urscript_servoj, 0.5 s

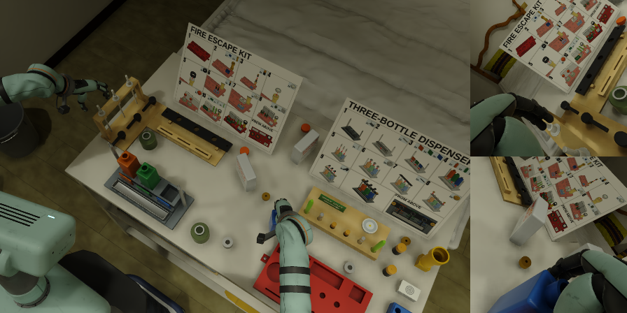R joints 52 78 -35 99 103 -66 17, 570 -322 104, 0 0 -100, 85 53 0, 39, tips 12 11 105, 20 63 105, 5 63 105. L joints 88 95 -70 109 105 -62 42, 553 336 195, 0 1 -100, -97 25 0, 61, tips 13 -2 104, 20 -76 105, 5 -76 105. Torso joints 170. Base. Camera 203 -406 1192, 38 25 -89, 54 -84 0
servoj([0.9147, 1.3601, -0.6088, 1.7293, 1.7985, -1.1603, 0.2892]) # right
rq_move(133) # right
set_thumb([0.012, 0.011, 0.105]) # right
set_index([0.020, 0.063, 0.105]) # right
set_middle([0.005, 0.063, 0.105]) # right
servoj([1.5300, 1.6602, -1.2133, 1.8944, 1.8256, -1.0854, 0.7308]) # left
rq_move(63) # left
set_thumb([0.013, -0.002, 0.104]) # left
set_index([0.020, -0.076, 0.105]) # left
set_middle([0.005, -0.076, 0.105]) # left
set_torso([0.170])
set_base([0.000, 0.000, 0.0000])

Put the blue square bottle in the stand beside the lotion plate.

servoj([1.2529, 1.2612, -0.7285, 1.7812, 1.7421, -1.4190, 0.7879]) # right
rq_move(180) # right
set_thumb([0.016, 0.047, 0.094]) # right
set_index([0.018, 0.043, 0.100]) # right
set_middle([0.005, 0.046, 0.099]) # right
servoj([1.5300, 1.6615, -1.2131, 1.8958, 1.8256, -1.0852, 0.7311]) # left
rq_move(64) # left
